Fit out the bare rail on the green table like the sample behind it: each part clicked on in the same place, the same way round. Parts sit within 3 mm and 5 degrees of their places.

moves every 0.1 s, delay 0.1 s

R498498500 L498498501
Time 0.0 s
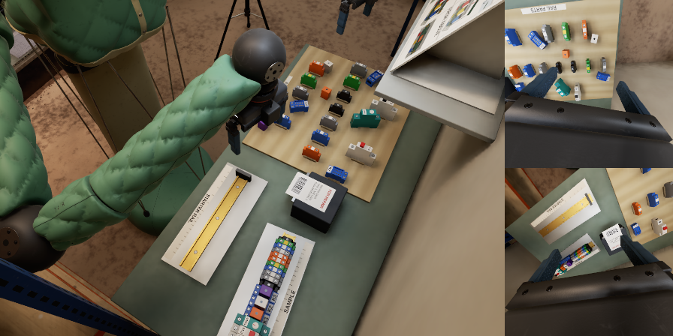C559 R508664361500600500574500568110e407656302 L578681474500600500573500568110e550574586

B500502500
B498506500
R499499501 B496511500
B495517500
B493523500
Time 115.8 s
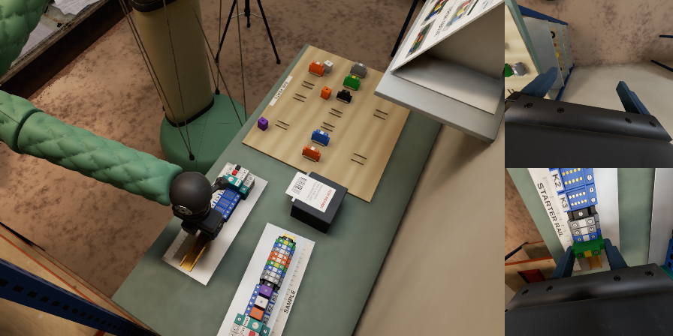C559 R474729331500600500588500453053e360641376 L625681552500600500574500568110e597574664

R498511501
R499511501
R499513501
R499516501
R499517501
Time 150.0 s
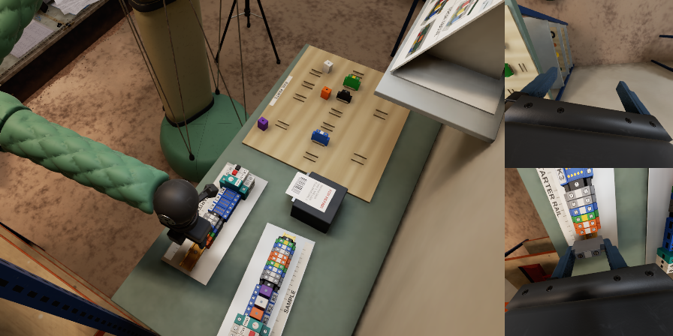C559 R469720323500600500588500452053e357636376 L625681552500600500574500568110e597574664

hold
R500513501
R502526501500499499500
R502530502
R501525501
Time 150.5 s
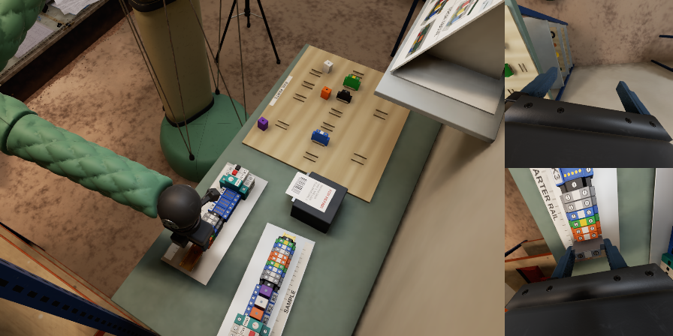C559 R470729323500600500588500452053e359640376 L625681552500600500574500568110e597574664

R499518501
R499512501
R499511501
R499514501
R499516501
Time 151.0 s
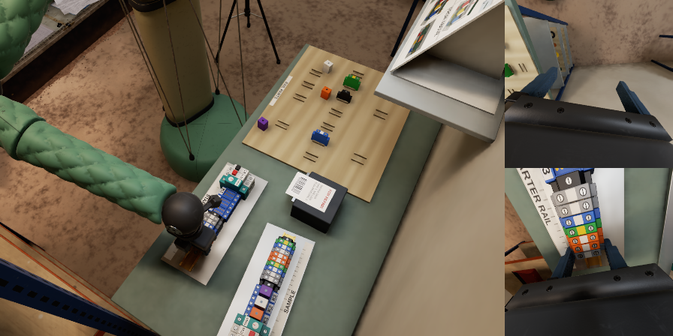C559 R470735323500600500588500452053e360642376 L625681552500600500574500568110e597573664

R499517501
R499508501
R499499501
R499497501
R499496501
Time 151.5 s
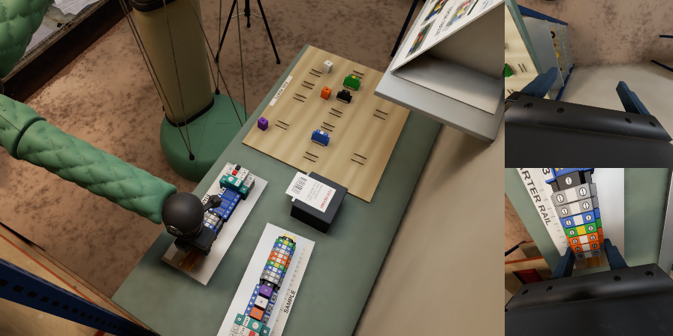C559 R470735323500600500588500452053e361642376 L625682552499600500574500568110e598575664

hold
hold
R500496501500500500510
R500496501500500500507
hold
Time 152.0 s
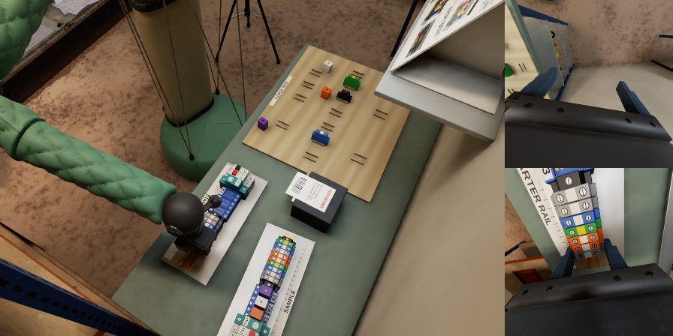C559 R470734323500600500588500452059e360642376 L625681552500600500574500568110e597573664

hold
R499497501
R500484502
R503469504
R511462512
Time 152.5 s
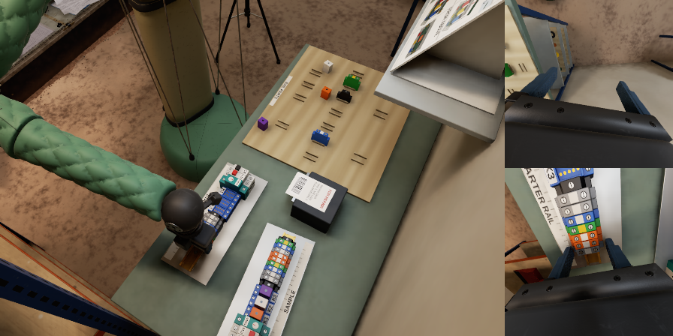C559 R470729323500600500588500452060e360641376 L625681552500600500574500568110e597573664

R521465522
R532478532e520499492
R538491537500500500503
R540499539
R540499539
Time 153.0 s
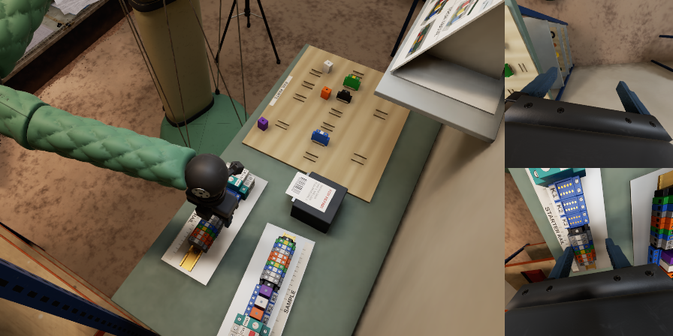C559 R485718338500600500588500452063e364638373 L625681552500600500574500568110e597574664

R539499539
R538498539
R538498539
R540498540
R539499539500501500503
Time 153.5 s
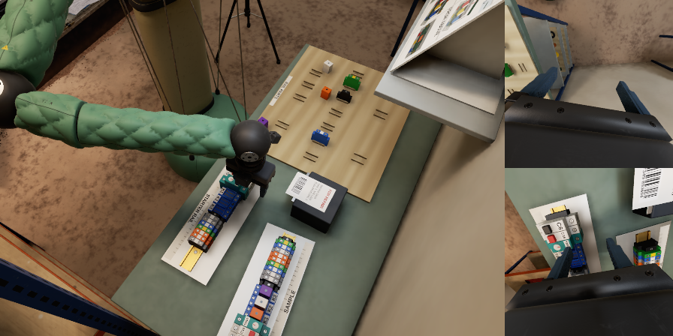C559 R507718359500600500588500452063e379644371 L625681552500600500574500568110e597573664

R539499539
R539499539e544510498
R538499538
R539499539
R537499538
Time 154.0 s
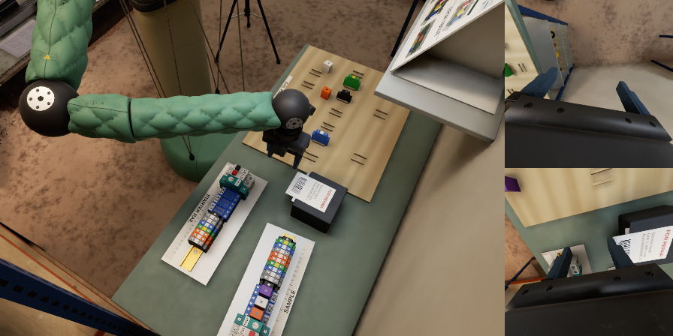C559 R528718380500600500588500452066e400650370 L626681552499600500574500568110e597573664

R538498538
R538498538500500499503
R538499538
R536501536
R527506528
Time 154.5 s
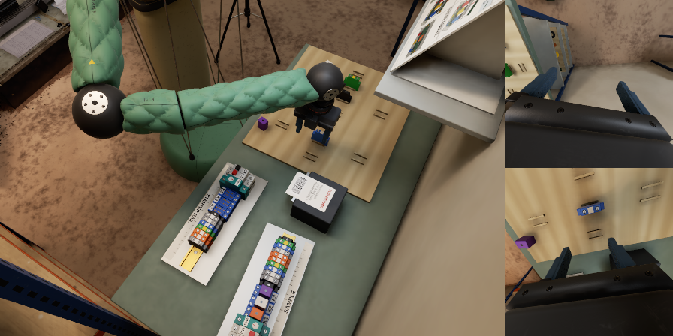C559 R549718401500600500588500452069e423656373 L625681552500600500574500568110e597573664

R518510520
R508507509
R502502503
hold
hold
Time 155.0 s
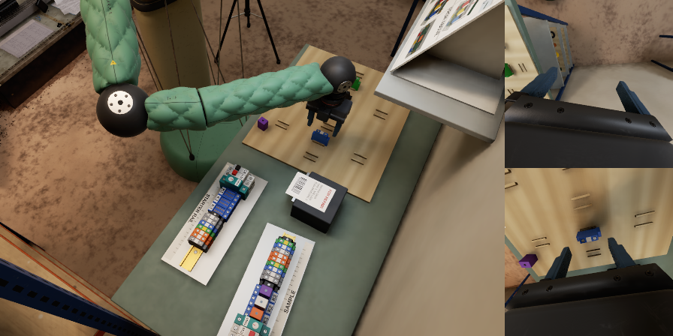C559 R557721408500600500588500452069e434659376 L625681552500600500574500568110e597573664

hold
hold
hold
R498499499
hold
hold
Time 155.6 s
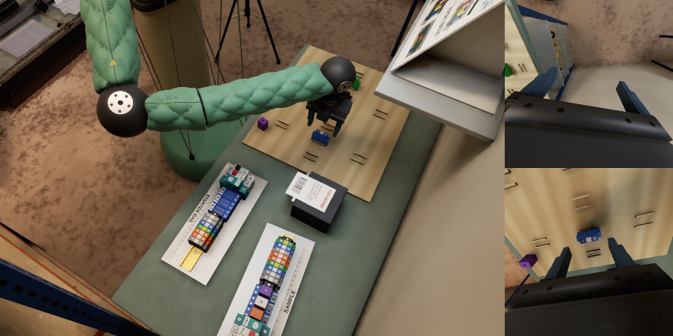C559 R557722408500600500588500452069e434659376 L626681552499600500574500568110e597573664

hold
R498508500
R499517500
R499523500
R499522500
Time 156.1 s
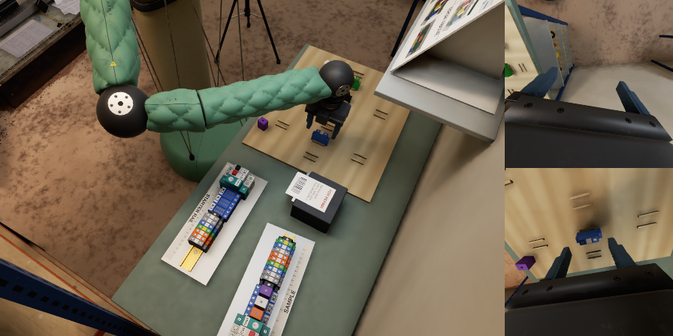C559 R556725408500600500588500452069e434661376 L625681552500600500574500568110e597573664

R499519500500500500500
R499514500
R499507501
hold
hold
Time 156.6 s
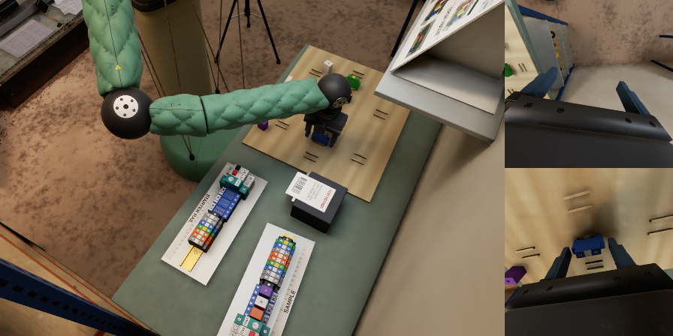C559 R557735408500600500588500452069e434665378 L625681552500600500574500568110e597573664

R498498500500500500476
hold
hold
R499499500
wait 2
R499488500
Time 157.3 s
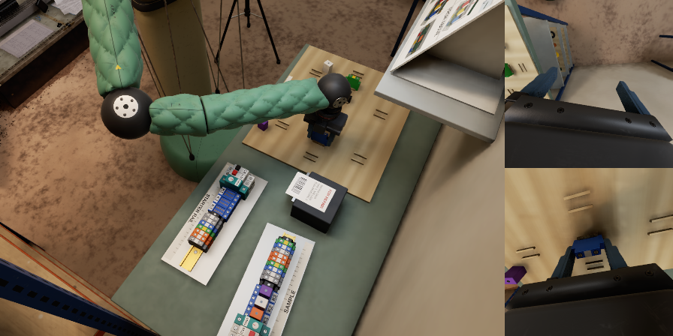C559 R557735408500600500588500452053e434665378 L625681552500600500574500568110e597573664

R498476499
R493464495
R486460489
R476462478
R467471470
